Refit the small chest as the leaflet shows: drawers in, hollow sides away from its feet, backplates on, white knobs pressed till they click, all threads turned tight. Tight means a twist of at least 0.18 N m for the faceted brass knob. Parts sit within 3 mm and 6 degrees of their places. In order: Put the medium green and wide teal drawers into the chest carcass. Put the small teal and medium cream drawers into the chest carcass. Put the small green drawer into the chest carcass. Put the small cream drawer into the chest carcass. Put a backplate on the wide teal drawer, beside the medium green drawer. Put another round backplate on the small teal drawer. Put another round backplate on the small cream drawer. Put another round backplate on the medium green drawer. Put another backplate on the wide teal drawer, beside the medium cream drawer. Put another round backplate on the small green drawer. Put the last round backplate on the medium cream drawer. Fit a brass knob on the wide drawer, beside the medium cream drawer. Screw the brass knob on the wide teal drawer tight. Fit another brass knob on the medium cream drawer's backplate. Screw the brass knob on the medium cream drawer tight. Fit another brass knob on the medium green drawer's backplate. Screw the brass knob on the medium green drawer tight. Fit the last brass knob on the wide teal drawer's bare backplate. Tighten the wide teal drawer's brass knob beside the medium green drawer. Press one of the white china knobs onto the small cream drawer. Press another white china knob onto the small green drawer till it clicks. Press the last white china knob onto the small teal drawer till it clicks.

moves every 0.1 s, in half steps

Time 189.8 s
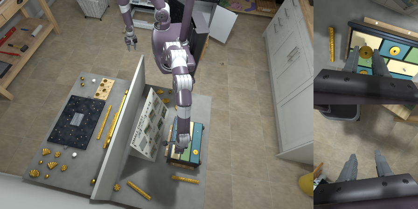C562 R456784539500600500409500459043e457657540 L543779319500600500513500599032e538673369

L502540502
L500538502
L500528502
L500516502
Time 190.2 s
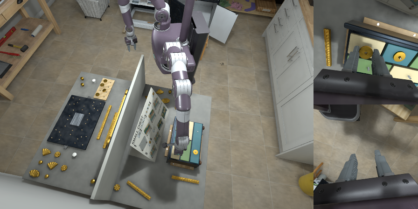C562 R456784539500600500409500459043e457657540 L543787319500600500513500599032e538680367

L502510502
L502510502
L502512502
L500516502
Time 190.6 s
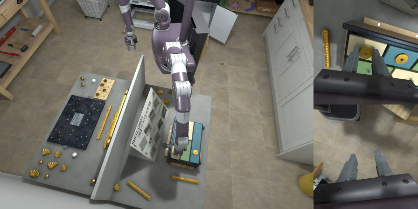C562 R456784539500600500409500459043e457657540 L543790319500600500513500599032e538683367

L500510502
hold
hold
hold
hold
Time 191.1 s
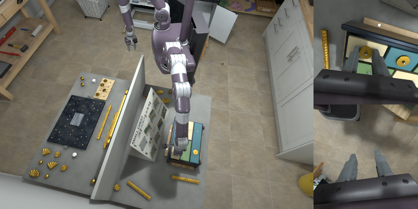C562 R456784539500600500409500459043e457657540 L543792319500600500513500599032e538684367

hold
L502496502
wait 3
L500498502500500500512
hold
hold
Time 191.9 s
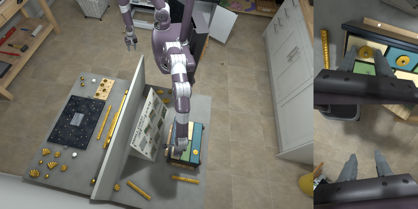C562 R456784539500600500409500459043e457657540 L543792319500600500513500599044e538684367

hold
L497482506
L489454509
L474426513
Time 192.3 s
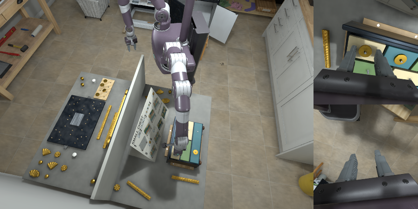C562 R456784539500600500409500459043e457657540 L542788320500600500513500599044e537680367

L457410520500502500500
L446404527502504500500
L441404530502506502500
L437406534502508502500
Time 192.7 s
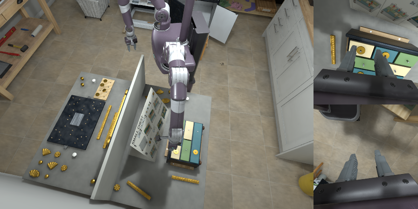C562 R456784539500600500409500459043e457657540 L532769324500600499515501599044e531662373

L435410536502508500500
L432414539502510500500
L430416543502514500500
L429420547502516500500
